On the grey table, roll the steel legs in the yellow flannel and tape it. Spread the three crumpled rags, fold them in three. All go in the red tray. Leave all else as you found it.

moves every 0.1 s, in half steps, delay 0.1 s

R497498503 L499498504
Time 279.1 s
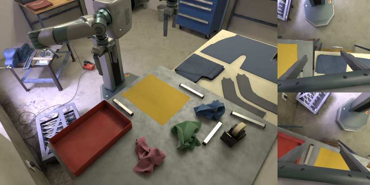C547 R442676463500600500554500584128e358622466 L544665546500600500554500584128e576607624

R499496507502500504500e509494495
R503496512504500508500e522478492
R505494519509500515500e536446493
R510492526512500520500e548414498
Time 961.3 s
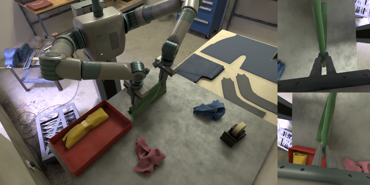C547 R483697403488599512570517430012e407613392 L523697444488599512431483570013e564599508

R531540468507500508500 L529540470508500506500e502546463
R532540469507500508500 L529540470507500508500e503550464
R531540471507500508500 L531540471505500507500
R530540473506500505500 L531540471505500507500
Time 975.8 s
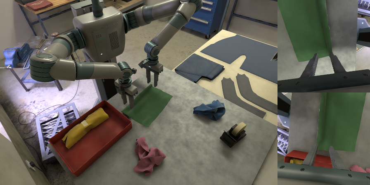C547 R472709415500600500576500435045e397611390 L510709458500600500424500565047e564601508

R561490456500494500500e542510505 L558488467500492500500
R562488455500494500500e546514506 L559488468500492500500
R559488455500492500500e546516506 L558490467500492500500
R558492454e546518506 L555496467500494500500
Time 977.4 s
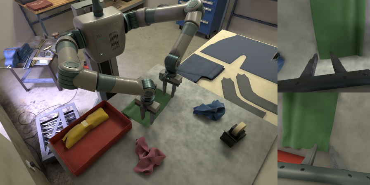C547 R499718393499600501581501441047e418624392 L534718441499600501419499559047e570612509

R500510500 L500510500500498500500
R501520498 L500520500
R501528498 L501528498
R501526498 L500526500
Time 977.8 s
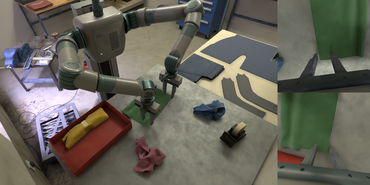C547 R499720393499600501581501441047e418625392 L534720441499600501419499558047e570613508

R500520500 L500520500
R499512502498500499500 L499512502
L499506502
hold
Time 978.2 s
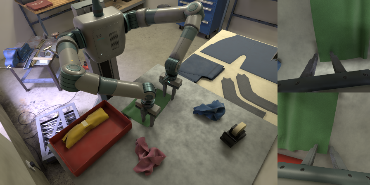C547 R499724393499600501581501441047e419628392 L534724441499600501419499558047e570616507

R497500500
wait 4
R499500502 L499500502
R499502502 L499502502
R499504502 L499504502
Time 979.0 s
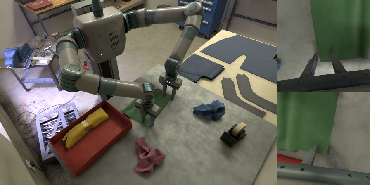C547 R499724393499600500581501441047e419628392 L534724441499600501419499558047e570616507

R499502502500500500494 L497502500498500499494
hold
R496500502 L496500502
R496502502 L497502503
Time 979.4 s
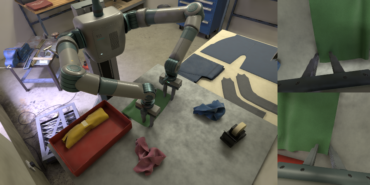C547 R499725393499600500581501441041e419628392 L534725441499600500419499558041e570616507

R496502502500500500495 L497504503500500500495
R499504502
R499504502
L499504502
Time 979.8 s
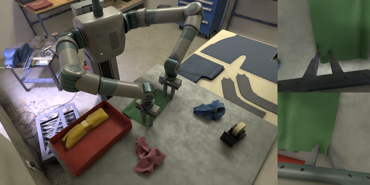C547 R499725393499600500581501441036e419628392 L534725441499600500419499558036e570617507

R499504502501500498495 L499504502500500500495
hold
R497504500
L499504502
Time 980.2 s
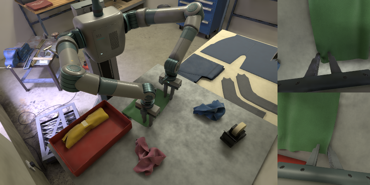C547 R499725393499600501581501441031e419629392 L534725441499600500419499559031e570617507

hold
hold
hold
hold
hold
hold
hold
hold
hold
hold
hold
L499506502
hold
L499504502
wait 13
L499506502
hold
L499504502
hold
hold
hold
hold
hold
hold
hold
hold
L499506502
hold
L499504502
hold
hold
hold
hold
hold
R499504502498500499495 L499506502500500500495
L499504502
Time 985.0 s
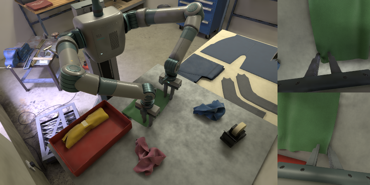C547 R499725393499600501581501441026e419629392 L534725441499600500419499559026e570617507

hold
R497506500500500500500
R497504500500500500497
R497504500500500500490 L499506502
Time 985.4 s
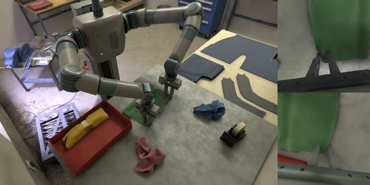C547 R499725393499600500581501441023e419629392 L534725441499600500419499559026e570617507

hold
R499506502500500500508 L499504502
hold
R499504502
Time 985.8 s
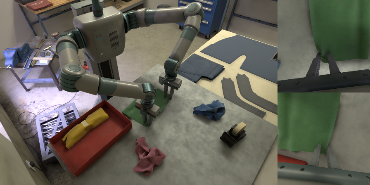C547 R499725393499600500581501441026e419629392 L534725441499600500419499559026e570617507

R499504502501500498495 L499504502498500499495
hold
R497504500 L499506502
hold
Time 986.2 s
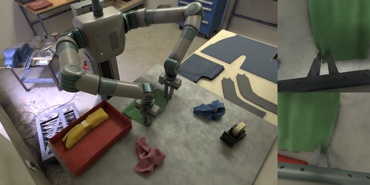C547 R499725393499600501581501441021e419629392 L534725441499600500419499559021e570617507

L499504502
L499504502500500500497
L499504502500500500496
hold
R499506502498500499495 L500506500500500500497
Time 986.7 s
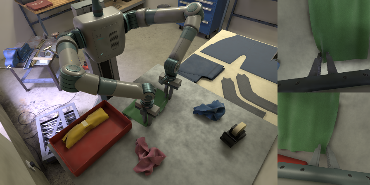C547 R499725393499600501581501441020e419629391 L534725441499600500419499559017e570617507

hold
R496504502 L499504502
R497504500500500500500
R497504500500500500495 L499504502498500499495
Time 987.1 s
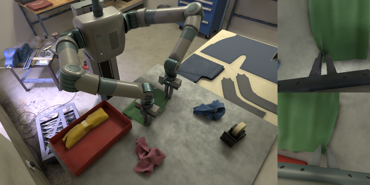C547 R499725393500600500581500441017e419629391 L534725441499600500419499559015e570617507

hold
R497506503500500500497
hold
R496504502500500500496 L499506502500500500497
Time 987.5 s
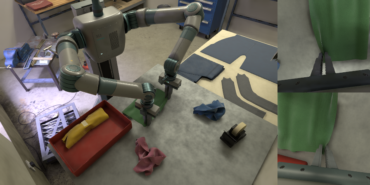C547 R499725393499600500581501441012e419628392 L534725441499600500419499559009e570617507

hold
R497506500500500500497
L499504502
L499504502500500500497
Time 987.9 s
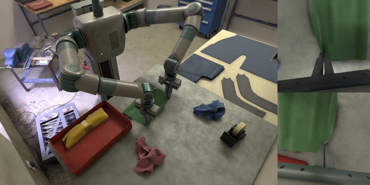C547 R498725393499600500581501441002e419628391 L533725441499600500419499559005e570617507

R497504500
R497504500500500500497 L497506503
hold
hold
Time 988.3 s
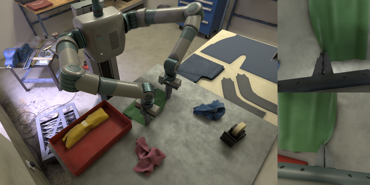C547 R498725393499600500581501441002e419628392 L533725441499600500419499559003e570617507

R497506500500500500504 L499504504500500500504
hold
hold
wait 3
R493494502500500497500 L497494503501500498500
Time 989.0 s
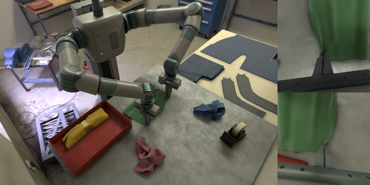C547 R498725393499600500581501441002e419628392 L533725441499600500419499559003e570617507

R492482504498500496500 L497482503500500497500
R486462504495502493500 L495460503498502493500
R484442507493504492500 L492442504496504492500
R482430509493504492500 L491432505495504491500
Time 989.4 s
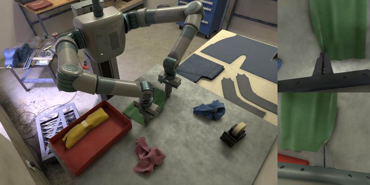C547 R497722393502600499580498441002e416627391 L533721441501600499419501559003e570615507

R484428507495504491500 L490430502495504491500
R486428504495504491500 L493430499495504491500
R488430503495504491500 L495430496495504491500e486454512
R490428500495504491500 L497428495492504491500e486454514
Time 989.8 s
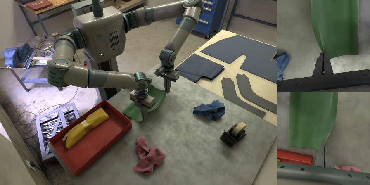C547 R495710394507600495579492439002e410619390 L532710441506600496421508561003e569607510

R491426498496504489500 L498426493491506492500e488456518
R494424495494504488500 L502424488491506492500e491462518
R498424493494504488500 L504422485489506494500e491466518
R500424487496504489500 L508422481491504492500e491464518
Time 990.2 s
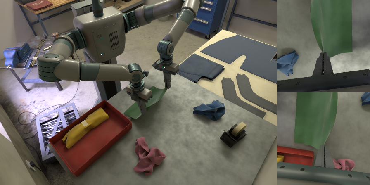C547 R494696394514599491576484437002e402610391 L532696439511599489424515563003e566598514

R503420484496504489500 L512422479488504493500e489466520
R507418482496504489500 L514420476489506491500e489468517
R509416479494504488500 L518416471489506491500e489470517
R513416474493504489500 L521414468491506492500e489472514
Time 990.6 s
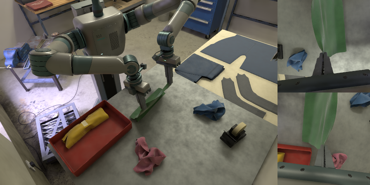C547 R495683391520597489574478436002e397605392 L534683435514597483427522564003e564592518

R518414471493504489500 L526412464489504494500e490474512
R522412466493504489500 L528412461489504494500e490478510
R526410464493504489500 L533412459489504494500e489480507
R527412463492504491500 L535412456489506494500e489482501
